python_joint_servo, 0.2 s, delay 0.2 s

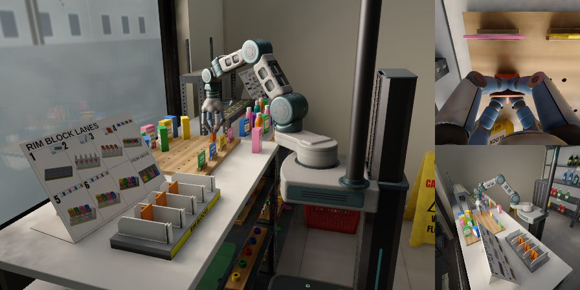R joints 44 -18 29 91 0 60 -70, 563 -300 948, 0 0 -100, 72 69 0, 4, tips 0 -11 155, 11 0 156, 0 12 157, -13 0 156. Torso joints 595. Base. Camera 5 1202 1395, 32 -89 -31, -94 -33 -4
arm.servo_j([0.765, -0.315, 0.502, 1.582, -0.001, 1.054, -1.214])
arm.gripper.move(0.004)
arm.move_thumb(0.000, -0.011, 0.155)
arm.move_index(0.011, 0.000, 0.156)
arm.move_middle(0.000, 0.012, 0.157)
arm.move_ring(-0.013, 0.000, 0.156)
torso.move(0.595)
base.move(0.000, 0.000, 0.000)

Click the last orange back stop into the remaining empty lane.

arm.servo_j([0.741, -0.327, 0.394, 1.588, 0.014, 1.148, -1.190])
arm.gripper.move(0.000)
arm.move_thumb(0.000, 0.012, 0.139)
arm.move_index(-0.025, 0.000, 0.126)
arm.move_middle(0.000, -0.027, 0.125)
arm.move_ring(0.025, 0.000, 0.125)
